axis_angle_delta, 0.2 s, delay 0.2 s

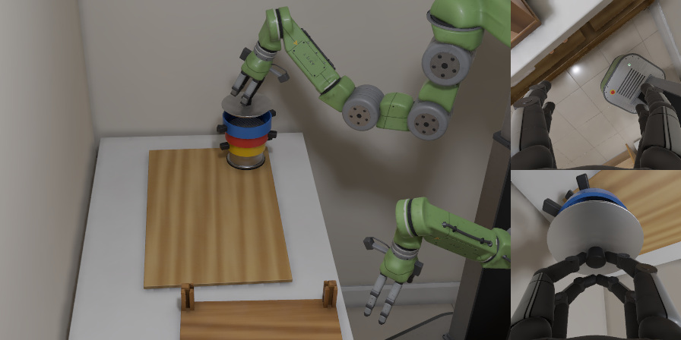R 404 -624 220, 25 -31 -92, 79 61 1, 21, tips 18 -18 146, 18 19 146, -18 5 141, -18 -5 141. L 388 41 21, 0 -14 -99, -89 -45 6, 126, tips 18 74 147, 18 -74 147, -18 -74 147, -18 74 147. Base. Camera 1324 982 1256, -42 -70 -57, -86 50 2

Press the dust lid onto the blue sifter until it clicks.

right position: -0.1 -0.1 -1.9; rotation: -0.99 0.12 -0.02 0.7; gripper: 0.6; thumb: 0.0 2.2 -0.9; index: 0.0 -3.1 -1.5; middle: 0.0 -1.7 -0.9; ring: 0.0 1.7 -0.9
left position: 0.0 0.1 0.0; rotation: -0.82 -0.56 0.13 0.1
base: 0.0 0.0 0.0
